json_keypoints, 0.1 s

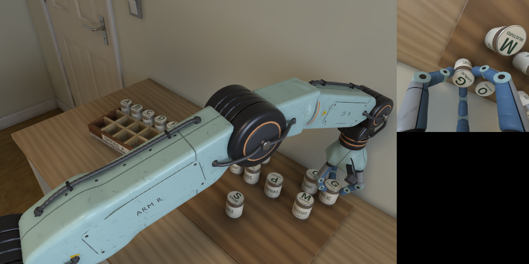R 641 -265 74, 1 0 -100, 14 99 0, 38, tips 0 -26 146, 24 14 146, -23 14 146. Base. Camera -14 -304 678, 63 47 -62, 61 -79 1
{"arm": {"points": [639.8, -264.7, 194.5, 636.8, -293.7, 74.6, 644.6, -236.6, 74.4], "thumb": [0.0, -26.1, 145.9], "index": [23.6, 13.5, 146.1], "middle": [-23.2, 14.0, 145.8]}, "base": [0.0, 0.0, 0.000]}

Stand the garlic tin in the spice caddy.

{"arm": {"points": [639.8, -264.7, 209.5, 637.8, -286.3, 89.5, 643.6, -243.9, 89.5], "thumb": [0.0, -9.7, 139.6], "index": [2.6, 1.4, 135.8], "middle": [-1.9, 1.5, 135.7]}, "base": [0.1, 0.2, 0.000]}
